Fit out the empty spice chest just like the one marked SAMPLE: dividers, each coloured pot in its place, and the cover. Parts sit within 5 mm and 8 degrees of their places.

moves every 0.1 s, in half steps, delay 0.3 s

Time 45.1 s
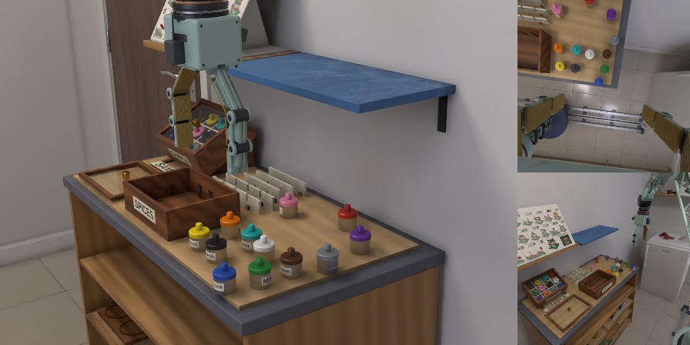C519 R478590546500600500553500415176e378450574

hold
B500505500
B500517500
B500533500
B500544500
B500546500
B500538500
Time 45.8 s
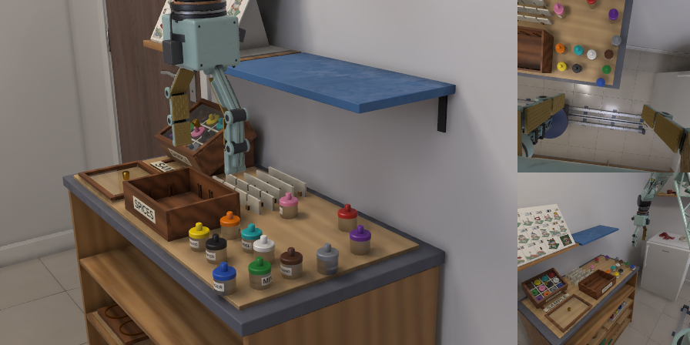C519 R475590551500600501553501415176e375450579

B500524500
hold
hold
hold
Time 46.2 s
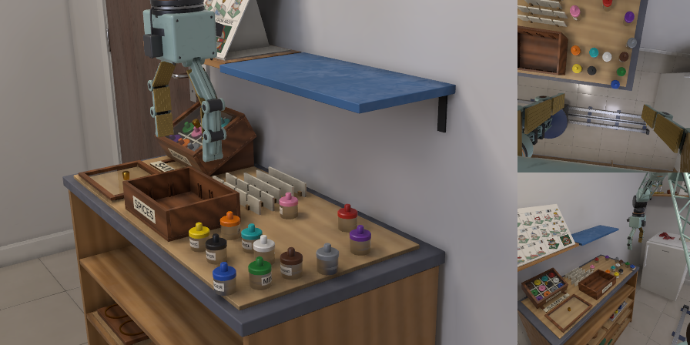C519 R466590564500600500553500415176e367450591

hold
hold
hold
R503502526504508508460
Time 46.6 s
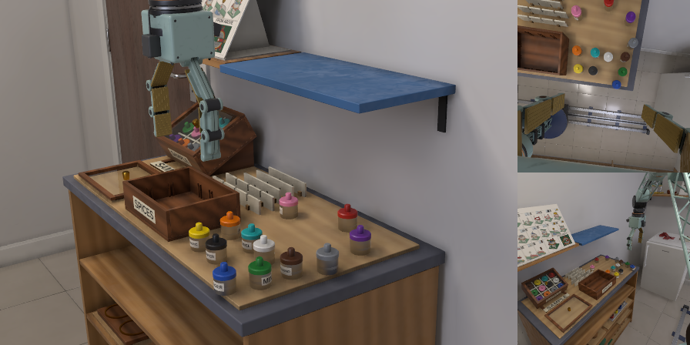C519 R466590564500600500553500415176e366450593

R505508554507518516460
R508520584511526527460
R507528600516534535460
R511532607522538537460
R511536605524538537460
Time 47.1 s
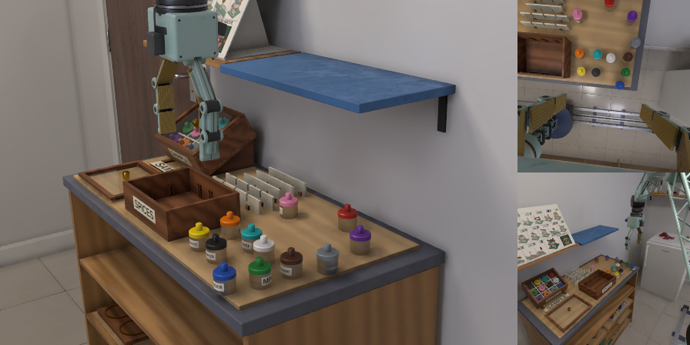C519 R467591572493600504546506411156e372455595

R507536600526538537460
R509538601528540537460
R509540597528542537460
R509540597528542535460
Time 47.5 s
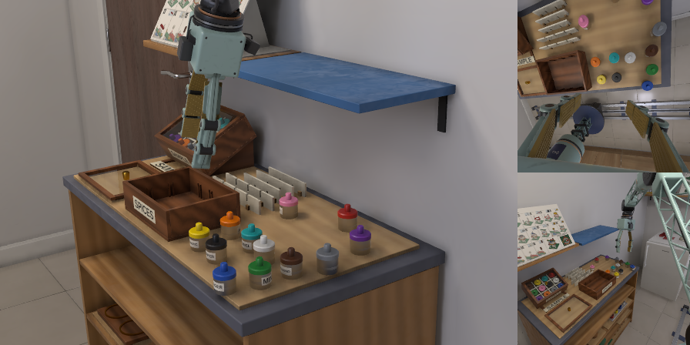C519 R469597593472594521517526405098e389473597

R509542595528542535460
R511544595526542535468
R513548595524542537500
R515550599522542537500
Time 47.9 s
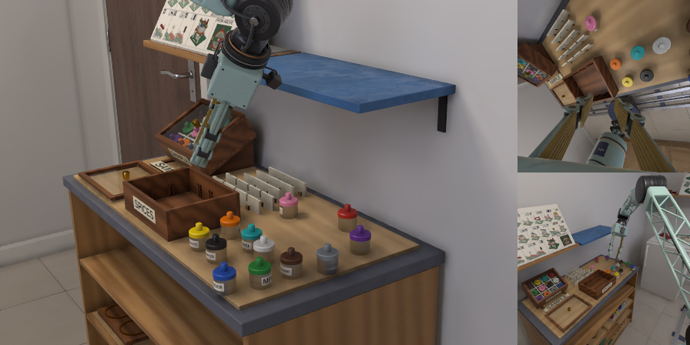C519 R471605613459579545481541411041e401492595

R517556601520542539500
R519560605516542541500
R523566605510538541500
R525568605504532540500
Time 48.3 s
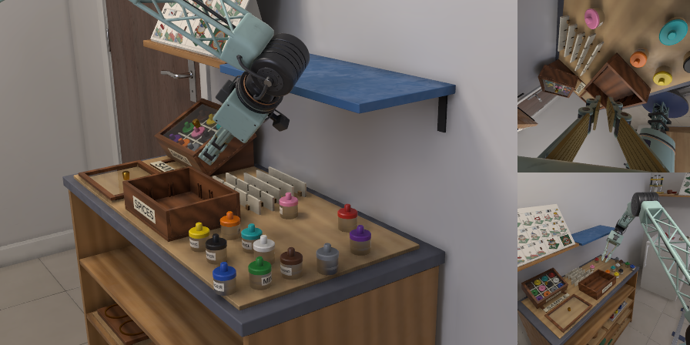C519 R473613630457563564450543425016e407505595

R527572603496526540500
R527572597488518539500
R522562581486508531500
R517554559487502523500
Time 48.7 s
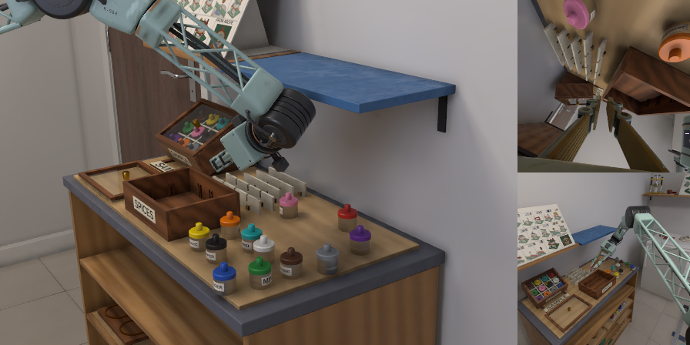C519 R478626652458547578423527442016e415523600

R510536531491502512500
R505520512498502504500
R500506502
hold
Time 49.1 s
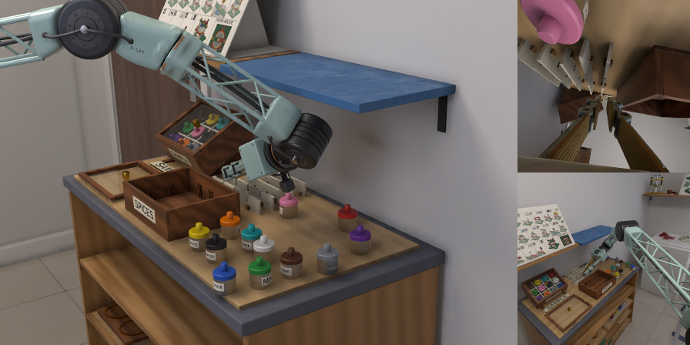C519 R482639668452544576416502445016e421543611

hold
hold
R500514500
R500526500
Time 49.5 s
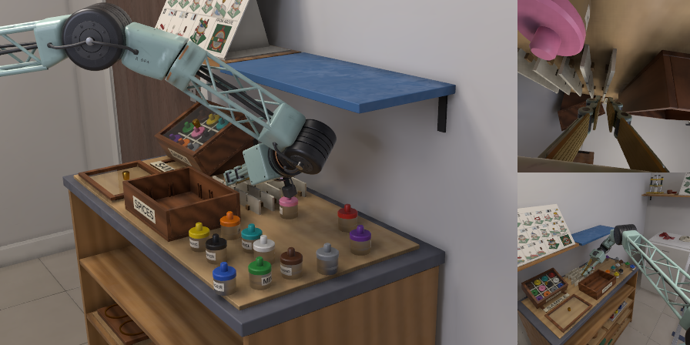C519 R483642670451544575416500446016e422547612

R500528500
R500516500500500500484
R500508500
hold
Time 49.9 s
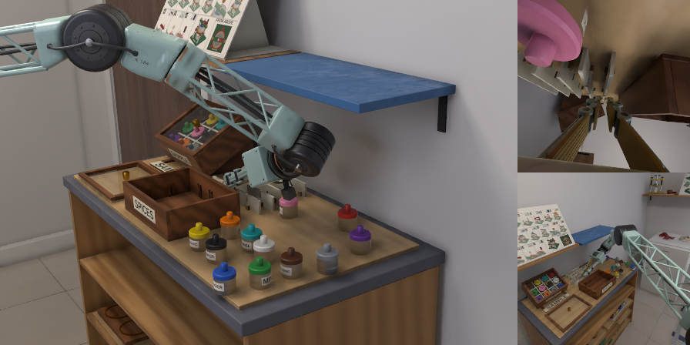C519 R483644670451544576416500446016e422548612

R500500500
hold
hold
R500498500
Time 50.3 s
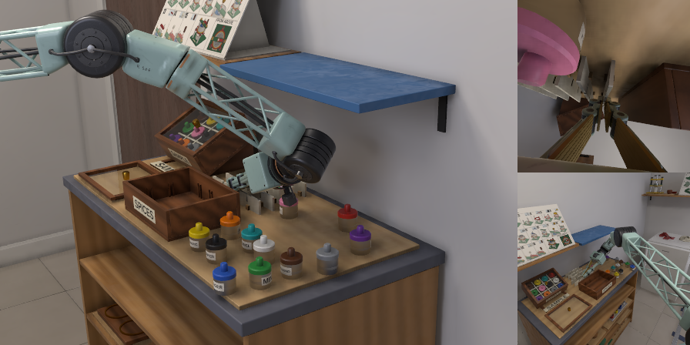C519 R483647670451544576416500446004e422550612

R500482500
R498464498502502500500
R487442487508506498500
R473428475514510497500
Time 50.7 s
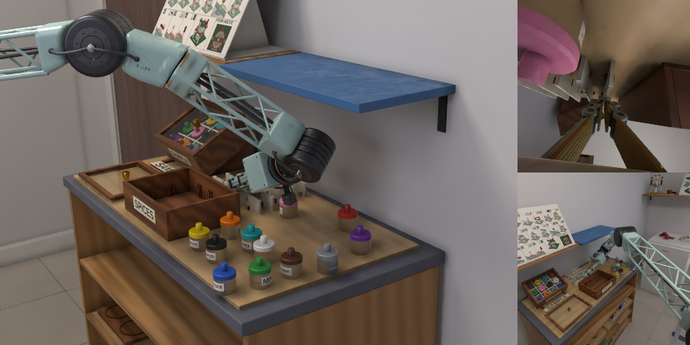C519 R483646670451544576416500446004e422550612

R460418466510512495500
R452418464500510494500
R434434459490508497500
R416460450486508503500
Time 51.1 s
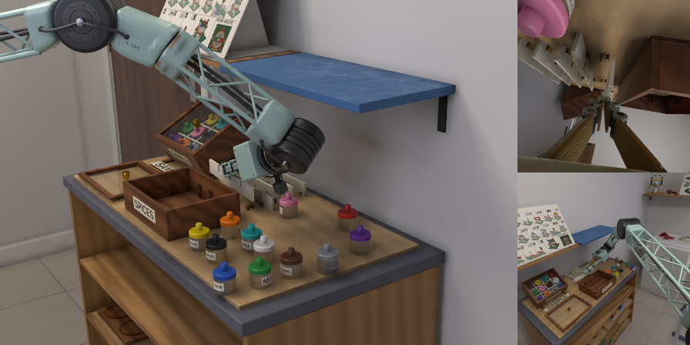C519 R479634667457539581413505451004e420537609

R414488450488508507500
R430512458494508510500
R457522474496502508500
R483520489
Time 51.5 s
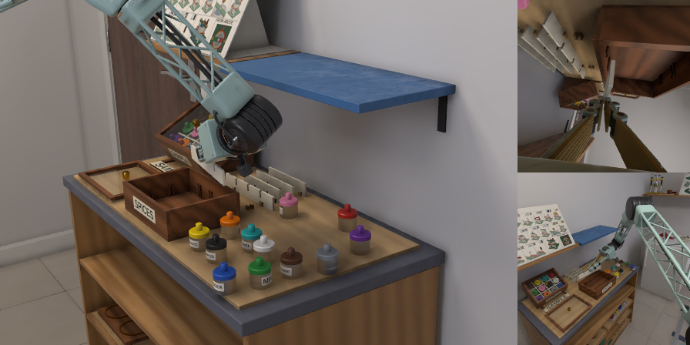C519 R465623658466543584408505461004e410508601

R496512498498496502500
hold
hold
hold
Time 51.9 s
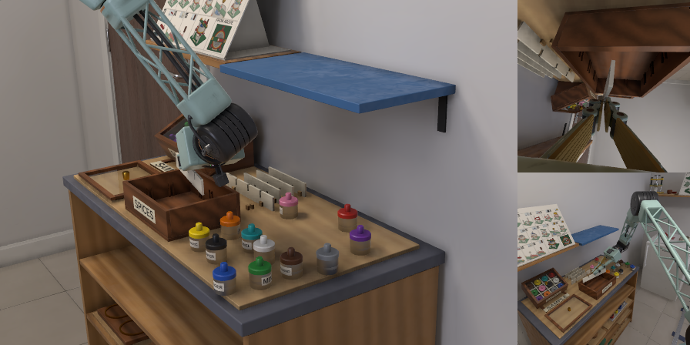C519 R457627653467544584407500463004e407502597

hold
R500514500
R500530500500496500500
R502538500500480500500
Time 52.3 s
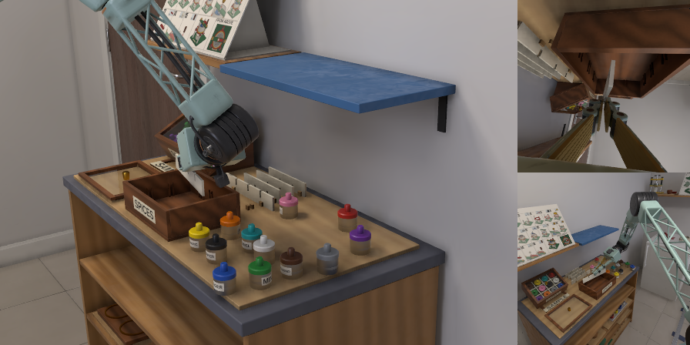C519 R457627653467544584407500463004e407502597

R502536500500464500500
R504538504500470500500
R500540502
R498544500
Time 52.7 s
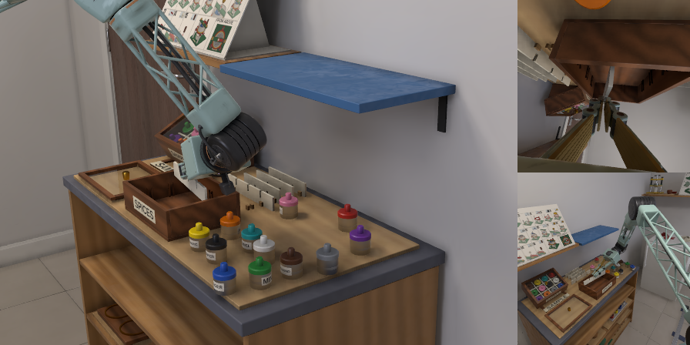C519 R457632653460544580411500455004e409508597

R500542500500502500500
R500534500
R500522500498500500510
R500510500
